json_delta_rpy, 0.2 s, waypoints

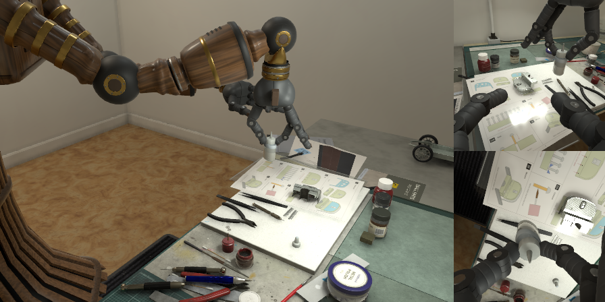R 690 -249 889, 1 2 -100, 97 -26 0, 16, tips 0 -18 144, 23 84 143, 0 16 146, -23 84 143. L 704 -70 897, 31 -93 -18, -95 -32 0, 45, tips 0 32 145, 23 -102 129, 0 -31 147, -23 -102 129. Camera 431 -1039 1239, 17 89 -42, 98 -19 2

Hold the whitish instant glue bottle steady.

{"right": {"position": {"x": 11.4, "y": 48.4, "z": 12.1}, "rotation": {"roll": 0.0, "pitch": -0.1, "yaw": -2.5}, "grip": 0.01, "thumb": {"thumb_x": 0.0, "thumb_y": 11.6, "thumb_z": -4.4}, "index": {"index_x": 0.0, "index_y": 4.7, "index_z": -3.8}, "middle": {"middle_x": 0.0, "middle_y": -17.0, "middle_z": -6.6}, "ring": {"ring_x": 0.0, "ring_y": 4.7, "ring_z": -3.8}}, "left": {"position": {"x": -0.1, "y": 0.0, "z": 0.1}, "thumb": {"thumb_x": 0.0, "thumb_y": 0.4, "thumb_z": 0.1}, "index": {"index_x": 0.0, "index_y": -0.8, "index_z": 0.3}, "middle": {"middle_x": 0.0, "middle_y": -0.4, "middle_z": -0.4}, "ring": {"ring_x": 0.0, "ring_y": -0.9, "ring_z": 0.3}}}
